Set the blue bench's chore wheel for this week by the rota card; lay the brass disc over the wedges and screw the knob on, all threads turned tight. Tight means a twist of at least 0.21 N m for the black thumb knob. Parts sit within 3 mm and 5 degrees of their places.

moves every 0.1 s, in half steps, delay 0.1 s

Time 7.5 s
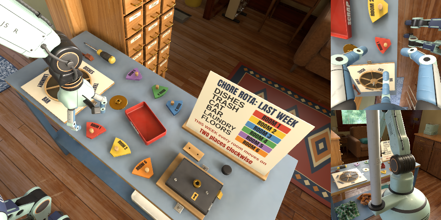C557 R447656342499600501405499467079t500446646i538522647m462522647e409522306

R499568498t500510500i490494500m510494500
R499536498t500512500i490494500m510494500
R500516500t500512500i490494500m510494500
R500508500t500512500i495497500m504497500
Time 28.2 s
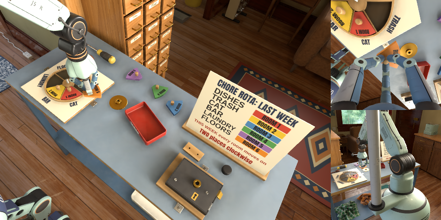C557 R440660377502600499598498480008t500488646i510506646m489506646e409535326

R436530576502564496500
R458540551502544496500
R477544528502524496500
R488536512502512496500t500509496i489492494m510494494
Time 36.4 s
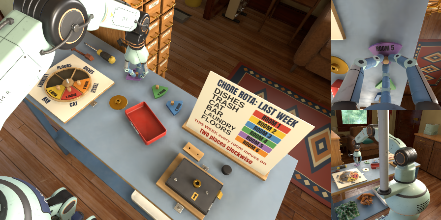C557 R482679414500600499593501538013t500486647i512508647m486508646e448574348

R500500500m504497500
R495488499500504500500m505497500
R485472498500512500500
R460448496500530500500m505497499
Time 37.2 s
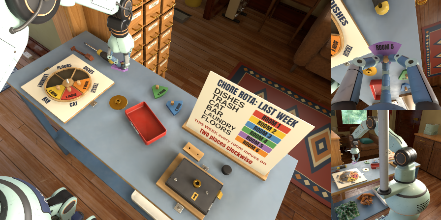C557 R465663411500600500600500492008t500486646i512507646m493504646e440557344

R381488485502592499500m511494493
R380500484502594499500t500510496i488491493
R382504483503592501500
R393516485503582501500
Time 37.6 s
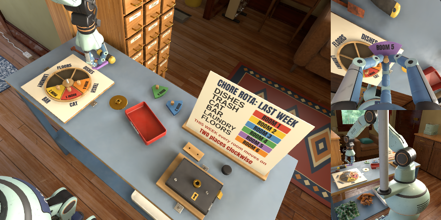C557 R439660408501600502572501431007t500486646i511507646m493504646e427545341

R411530488503570501500
R444542492503546501500
R471542494504524500500
R486532497503512498500
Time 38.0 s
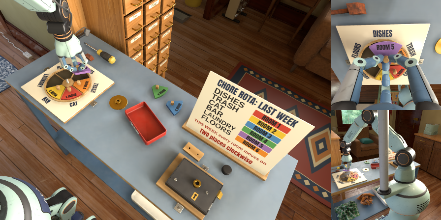C557 R422667406502600504536503407007t500486646i511507646m493504646e418544342

R496518498
R500508500502500499500
R501506502
Rt500510495i489490493
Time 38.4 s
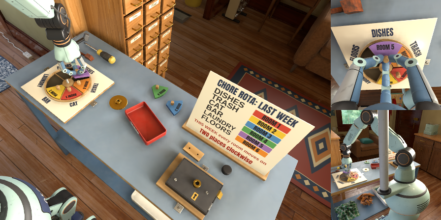C557 R421671405504600506532504406007t500486646i511507646m493504646e417545343

R500500500
hold
hold
Rt500507497i492492495m506497497
hold
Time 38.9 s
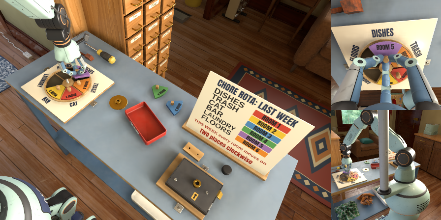C557 R421671405503600506533504406007t500486646i512507646m493504646e417546343

hold
R493502497508498493500
R487504494514496489500
R487506494510498494500
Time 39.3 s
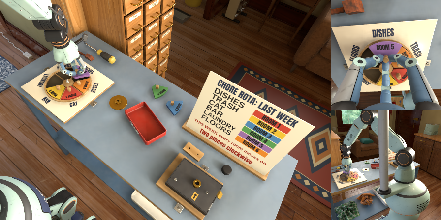C557 R421672405507599510534507406008t500486646i512507646m493504646e416545343

R496508498503500498500
R500512500
R501514502498500501500
R501512502493500504500
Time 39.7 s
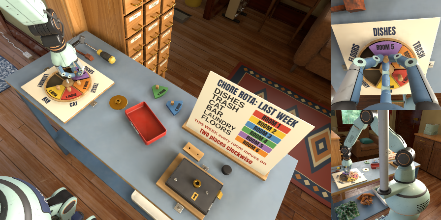C557 R420674405508599513534509407008t500486646i512507646m493504646e415544343

R502512503491500508500
R502506503492500507500t501508496i492491495m506498497
hold
hold
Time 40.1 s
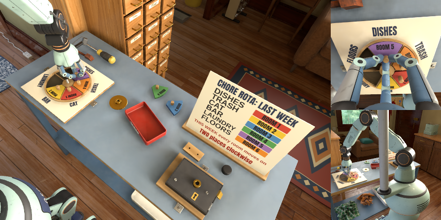C557 R420676405504600507534505406008t500486646i512507646m493504646e416548345

hold
R503500501491500505500t500504498i496495497m503499498
R503500501486500511500t500499500i499500500m500499500
R501498502491500508500t500498500i502501500m498501500
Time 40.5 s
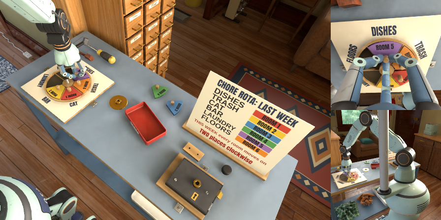C557 R420676405502600503534502406009t500486646i512507646m493505646e417548345

R499496503t500496500i504502500m496502500
R500486500t500490500i510505500m487508500
R506472499500502500500
R524448497500506500500t500495500i505503500
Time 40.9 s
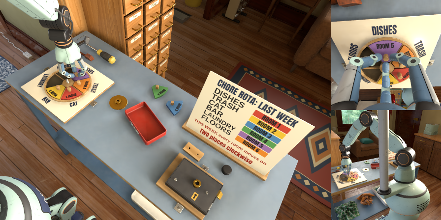C557 R420673405499600501534501406023t500478647i518510646m486508646e418549346

R549432496500510500500
R582446492500518500500
R609472490498526501500
R627490489498530501500
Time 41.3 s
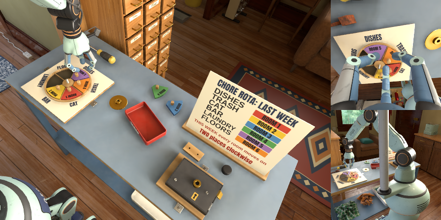C557 R434662404499600501523501403033t500476647i521512646m479512647e422543340

R633498487500530500500
R636500485499530498500
R634502486499530498500
R637502487501532497500
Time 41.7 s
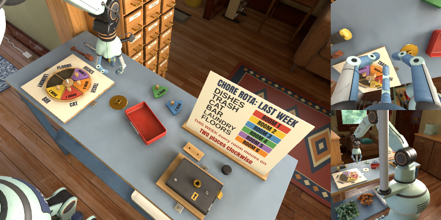C557 R463661401499600500500500400033t500476647i521512646m479512647e436546338

R634504486501530497500
R627512486500528500500
R621520487500528500500
R593528491501522497500
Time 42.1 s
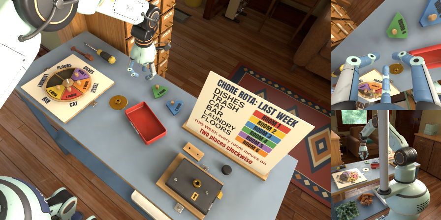C557 R493663398498600501477500403033t500476647i521512646m479512647e450555336

R564532494501514497500
R534524498501508497500
R513514499
R503508501
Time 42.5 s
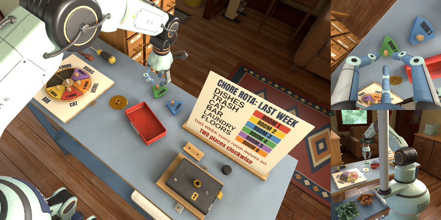C557 R505668397499600501467501405033t500476647i521512646m479512647e458565337

R498506501500500500500
hold
hold
hold
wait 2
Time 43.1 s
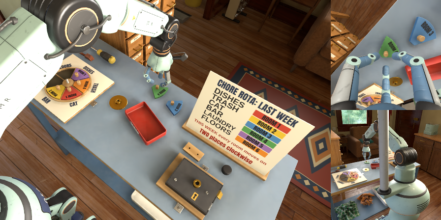C557 R505669397500600501467501405033t500476647i521512646m479512647e458566337

R499512498t500505500i496498500m504497500
R497524499
R496534500t500505500i496498500m504497500
R497536499t500505500i496498500m504498500
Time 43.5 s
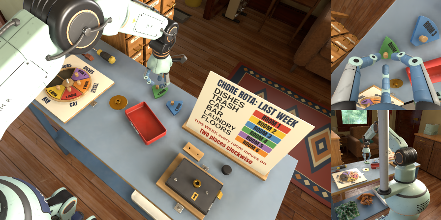C557 R505673397500600501467501405025t500480647i518511646m482510647e458567337

R499530498t500505500i496498500m504498500
R500518500t500505500i496498500m505498500
R500510500t500505500i496497500m505497500
R500504500t500505500i496497500m505497500
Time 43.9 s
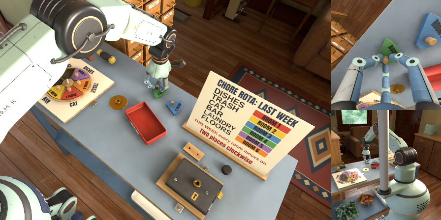C557 R504678397500600501467501405015t500486647i514509646m486508647e459570338

Rt500505500i496497500m505497500
Rt500501499i499499499m502499499
R500498500t500505497i494496496m507496496
R494488501500496500500t500509495i489494493m512493492
